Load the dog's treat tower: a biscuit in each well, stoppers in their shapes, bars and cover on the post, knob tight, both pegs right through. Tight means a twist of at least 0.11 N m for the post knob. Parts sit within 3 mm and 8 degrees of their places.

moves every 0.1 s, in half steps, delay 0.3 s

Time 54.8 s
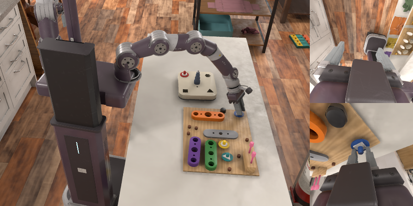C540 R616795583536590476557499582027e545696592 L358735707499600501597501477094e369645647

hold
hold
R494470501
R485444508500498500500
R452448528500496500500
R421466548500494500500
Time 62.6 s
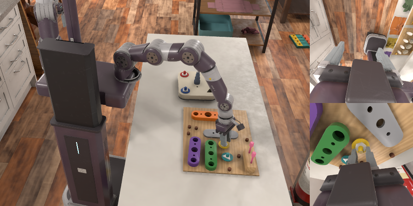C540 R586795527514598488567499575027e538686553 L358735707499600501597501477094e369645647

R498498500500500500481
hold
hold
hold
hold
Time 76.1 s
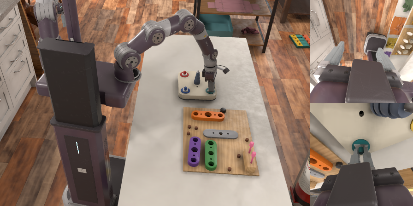C540 R583791627516599496533499594027e535680613 L358735707499600501597501477094e369645647

R499476496500504500500
R497458496502510500507
R495462489506530501500
R494478481508548501505
R492492473508558501500
R492498469508560501505
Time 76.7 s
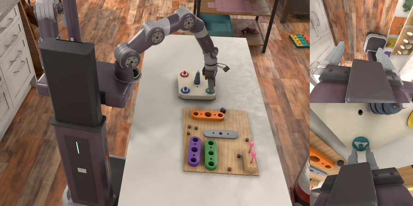C540 R583785627515599496540498592034e533675612 L358735707499600500597501477094e369645647

R492502469508560499500
R490504470508560501505
R490502470508560501500
R492500471508558501504
R492502471508558501500
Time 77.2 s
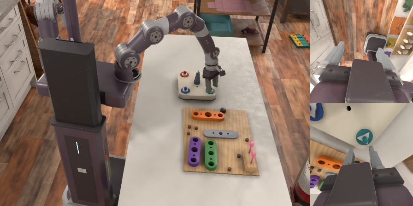C540 R581785619513599496582492556049e534674607 L358735707499600500597501477094e369645647

R492504473506560501504
R492502473506560503500
R492500473506558503505
R492502473506560501500
R492502473506560501504
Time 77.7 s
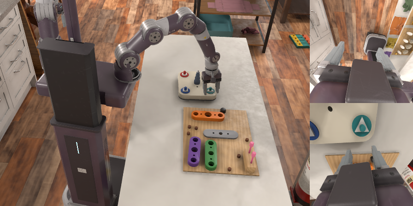C540 R579786612510600498600490501057e534673602 L358735707499600500597501477094e369645647

R491502475504558503500
R492502473504560503500
R492502473504560503500
R492502471504560503500
R492502471504560503500
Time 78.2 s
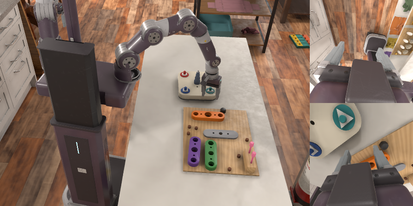C540 R577787605507600498587493451066e535673598 L358735707499600500597501477094e369645647

R492502471504560503500
R490502468502558502500
R490502466502558502500
R490504466502560502500
R489504464502556502500
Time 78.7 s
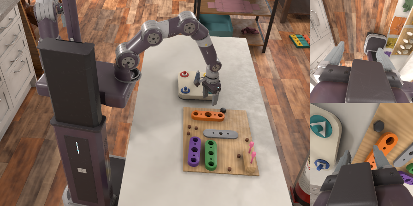C540 R576788597504600500545498411066e536673593 L358735707499600500597501477094e369645647

R489504464502540502500
R492502469500526502500
R494500481500512500500
hold
hold
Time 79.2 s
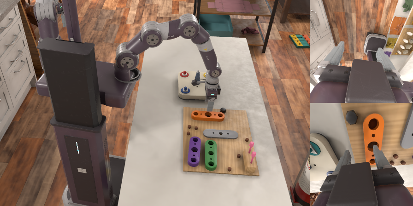C540 R573790587501600500493501400066e536674586 L358735707499600501597501477094e369645647

hold
R497514475
R494532457498500500500
R494538467e521528481 Le500502500
R498534488
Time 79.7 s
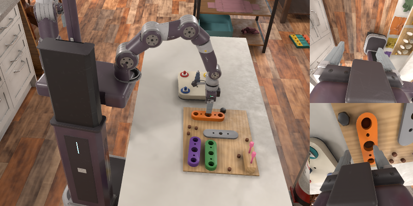C540 R573791584501600500491500400066e537675584 L358735708499600500597501477094e369645647

R498520498
hold
R498498500
R498498500500500500479
hold
